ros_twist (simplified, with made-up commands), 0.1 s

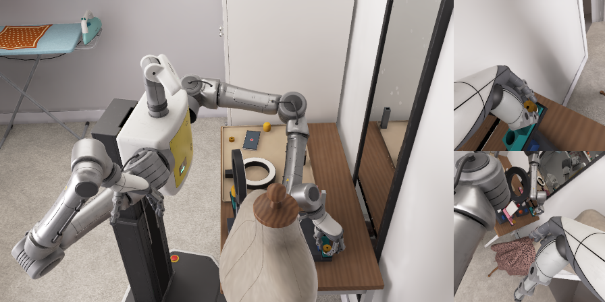R 129 -427 570, -3 -22 -97, 76 63 -17, 104, tips 9 -10 133, 25 112 135, 7 113 135, -11 113 131. L 659 -121 153, -2 0 -100, -94 33 2, 20, tips 15 -31 134, 26 -64 136, 7 -71 135, -11 -44 69. Base. Camera 588 -1190 1515, -19 73 -65, 98 22 -4

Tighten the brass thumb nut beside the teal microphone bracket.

right_twist: {linear: {x: 0.001, y: 0.004, z: 0.001}, angular: {x: 0.00, y: 0.00, z: 0.00}}
right_gripper: {position: 0.104}
right_thumb: {thumb_x: 0.000, thumb_y: 0.000, thumb_z: 0.000}
right_index: {index_x: 0.000, index_y: 0.000, index_z: 0.000}
right_middle: {middle_x: 0.000, middle_y: 0.000, middle_z: 0.000}
right_ring: {ring_x: 0.000, ring_y: 0.000, ring_z: 0.000}
left_twist: {linear: {x: -0.009, y: 0.000, z: -0.002}, angular: {x: 0.04, y: 0.01, z: -1.97}}
left_gripper: {position: 0.005}
left_thumb: {thumb_x: 0.000, thumb_y: 0.000, thumb_z: 0.000}
left_index: {index_x: -0.001, index_y: 0.017, index_z: -0.001}
left_middle: {middle_x: 0.000, middle_y: 0.023, middle_z: -0.004}
left_ring: {ring_x: 0.000, ring_y: 0.000, ring_z: -0.019}
cmd_vel: {linear: {x: 0.000, y: 0.000}, angular: {z: 0.00}}
